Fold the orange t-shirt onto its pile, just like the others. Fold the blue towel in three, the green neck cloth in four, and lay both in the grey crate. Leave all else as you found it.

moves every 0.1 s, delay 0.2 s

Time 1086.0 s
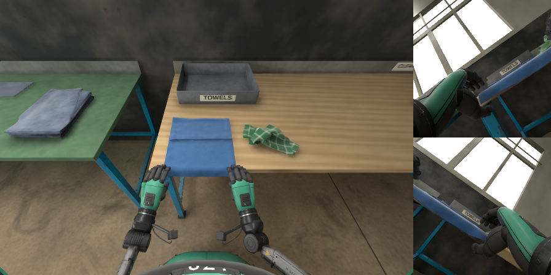C548 R525642329485549586492413548054t515512624i521581625m504581625r487582622l472584610e586599221 L462643329515549586491587452053t515487624i521419625m504419625r487418622l472416609e445601203 E500545

R500498510 L499499509
R500498508501500500500 L499497508
L500498504
R500499501
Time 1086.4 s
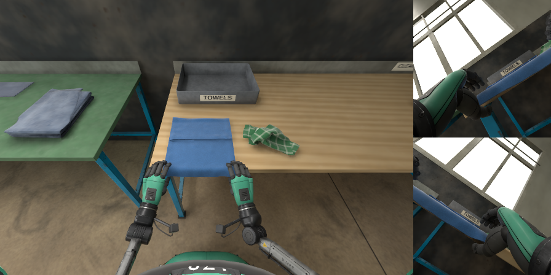C548 R525641334485547587492412546054t515512624i521581625m504581625r487582622l472584610e584600226 L462642334515547587491588454053t515487624i521419625m504419625r487418622l472416609e445603208 E500545

hold
L500500500
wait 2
R501500499t500506500i500495500m500495500r500495500l500497500 L500500499501499499500t500495500i500505500m500505500r500505500l500504500
R501501498500499500500
R501500499t500506500i500495500m500495500r500495500l500497500 L500499499500500499500t500495500i500505500m500505500r500505500l500504500
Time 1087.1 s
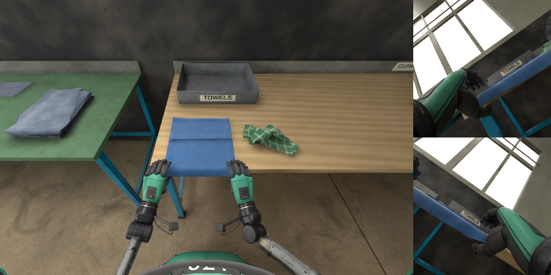C548 R525641334485547587492412546054t515512624i521581625m504581625r487582622l472584610e584601226 L462642334515547587491588453053t515487624i521419625m504419625r487418622l472416609e445603208 E500545

R501498500t500504500i500496500m500496500r500495500l500497500e499500496 L499498500t500496500i500504500m500505500r500505500l500504500
R500497500t500504500i500496500m500496500r500495500l500497500e499500495 L499498500i500505500m500505500r500505500l500504500
R500497498t500504500i500496500m500496500r500495500l500497500 L500497499t499497500i500504500m500505500r500505500l500504500
R501498498t500504500i500496500m500496500r500495500l501497500 L500497498t499497500i500504500m500505500r500505500l500504500
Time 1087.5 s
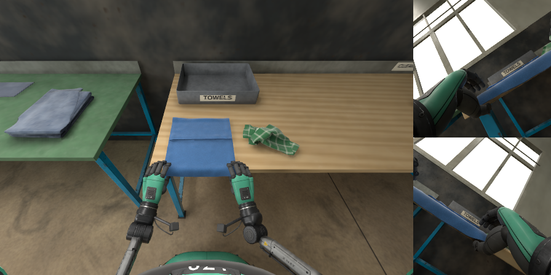C548 R525641334484547587492412546041t515519624i521575625m504575625r487575622l472580610e584600226 L462642334516547587493588454041t516482624i521425625m504425625r488425622l472421609e445603208 E500545

R501498499t500504500i500496500m500496500r500495500l501497500 L500497498t500496500i500504500m500505500r500505500l500505500
R500497499t500504500i500496500m500496500r500495500l500497500 Lt500496500i500504500m500505500r500506500l500505500
R500497498t499504500i500496500m500496500r500495500l500497500 L500498499t500496500i500504500m500505500r500506500l500505500
R500497498t499505500i500496500m500496500r500495500l500496500 L499497498t500496500i500504500m500505500r500506500l500505500
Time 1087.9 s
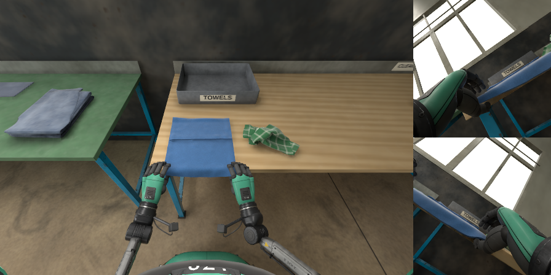C548 R525640333484547587492412546031t516524625i521569625m504570625r487569622l473576610e585600225 L462641333516547587493588454031t515478624i521431625m504432625r488431622l472427609e445602207 E500545

Rt500505500i500496500m500496500r500495500 L499497498t500496500i500504500m500505500r500506500l500505500
R500498499t500505500i500496500m500496500r500495500l500496500 L500498499t500496500i500504500m500505500r500506500l501506500
R500498499t500505500i500496500m500496500r500495500l500495500 L500498499t500496500i500504500m500505500r500506500l501506500
R501499499t500505500i500496500m500496500r500494500l500495500 L500499498t500496500i500504500m500505500r500506500l500506500
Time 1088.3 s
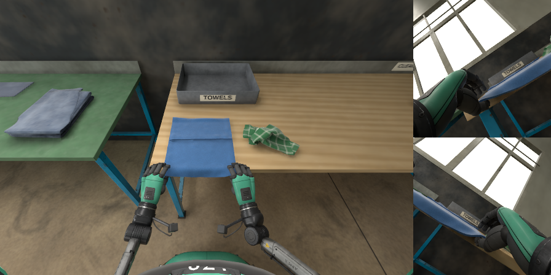C548 R525639332484547587492412546020t515529625i521564625m504565625r487562622l473571610e585600224 L462640332516547587493588454021t515473624i521436625m504439625r488439622l472434609e445602206 E500545

R500501498t500505500i500496500m500496500r500494500l500494500 L500501498t500495500i500504500m500505500r500506500l500506500
Rt500505500i500495500m500496500r500494500l500494500 Lt500495500i500505500m500505500r500506500l500506500
Rt500505500i500495500m500495500r500494500l500494500 Lt500495500i500505500m500505500r500506499l500506500
R500500500t500505500i500495500m500495500r500494500l500494499 Lt500495500i500505500m500505500l500506500
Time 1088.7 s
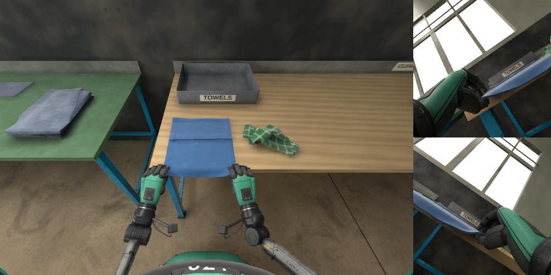C548 R525639332484547587492412546008t515536625i521559625m504559625r487554622l472564610e586600223 L462640332516547587493588454009t515467624i521441625m504446625r487448622l472442610e445602205 E500545

Rt500506500i500495500m500495500l500494499 Lt500495500i500505500m500505500l500506500
Rt500508499i500494499m500494499l500494500 L500500500t500494500i500505500r500501500
Rt500505499i500492499m500493499l500495500 Lt500493500i500506499m500504499
Rt500503498i500492498m500492498l500495500 Lt500491499i500507498
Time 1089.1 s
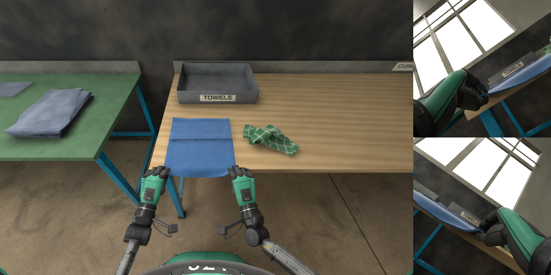C548 R525639331484547587492412546002t515538626i521555626m504556626r487548622l472557609e586600223 L462640332516547587493588454001t515464625i521446626m504450626r487452621l472449610e445602205 E500545

Rt500513495i499493497m500495497l501496500 Lt501482493i499511496m501507496
Rt502530489i498487494m501492495 Lt503468485i497518492m501511494
Rt504542480i497481491m501489494 Lt504458477i496524488m502514492
Rt505544477i497478489m501487493l500499500 Li495523489
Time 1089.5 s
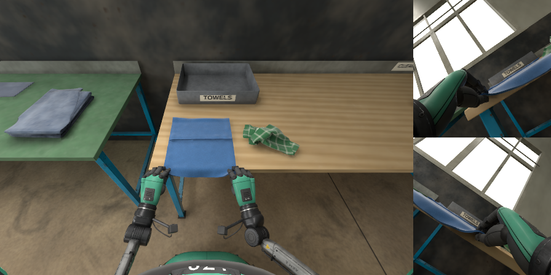C548 R525639332484547587492411546001t515536626i522552626m504553627r487547622l472551609e586600223 L462640332516547587493588454000t516462626i522447626m504450627r487453621l472451610e445602206 E500545

Lm503509495
hold
Li496524488
R500497501498501499500 L500498501498500500500
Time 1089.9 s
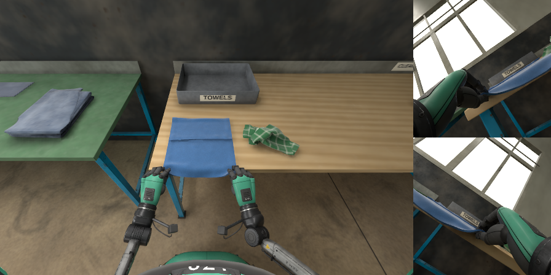C548 R525639332484547587492412546000t516540626i522553626m503556627r487547622l472549609e586600223 L462640332516546587493589454000t516461625i522448626m503454625r487453621l472451610e445602206 E500545

R500492502494501499500 L500493502495499501500
R500487503491502499500 L500487503492499502500
R500482504489502498500 L500482503489499502500
R500482505487502498500 L500481504488499502500
